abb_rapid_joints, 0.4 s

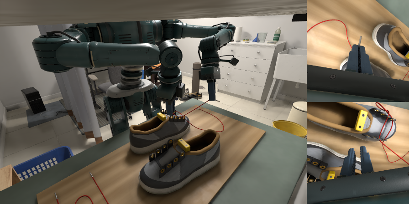R joints 85 26 -92 92 -82 82 33, 444 -54 168, -16 15 -98, -50 84 21, 12. L joints 82 47 -91 116 -113 71 -85, 469 138 170, 33 -16 -93, 36 -89 28, 2. Torso joints 491. Base. Camera 832 -354 447, -77 46 -45, 53 85 -6
T_ROB_R: MoveAbsJ [85.5,26.3,-92.0,91.5,-81.9,82.5,33.1], vmax, fine, tool0;
T_ROB_R: g_MoveTo 11.8;
T_ROB_L: MoveAbsJ [82.1,47.2,-90.6,115.5,-112.6,71.0,-84.6], vmax, fine, tool0;
T_ROB_L: g_MoveTo 2.4;
Set_torso [490.6];
Set_base [0.0,0.0,0.0];

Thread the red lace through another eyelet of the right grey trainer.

T_ROB_R: MoveAbsJ [87.1,30.8,-92.2,102.3,-84.3,82.3,3.9], vmax, fine, tool0;
T_ROB_L: MoveAbsJ [84.6,46.7,-89.7,110.5,-109.7,78.6,-76.0], vmax, fine, tool0;
T_ROB_L: g_MoveTo 0.0;
